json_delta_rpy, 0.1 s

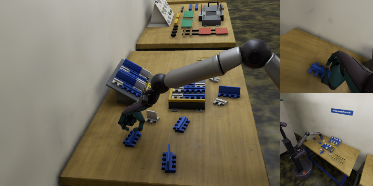R 762 -40 38, 4 20 -98, 98 -18 0, 7, tips 17 31 106, 18 64 108, 6 43 74, -10 41 66, -22 39 59. Base. Camera 471 1023 766, 20 -87 -45, -98 -18 -8

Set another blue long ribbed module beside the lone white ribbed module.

{"arm": {"position": {"x": 0.2, "y": 0.0, "z": -6.3}}}
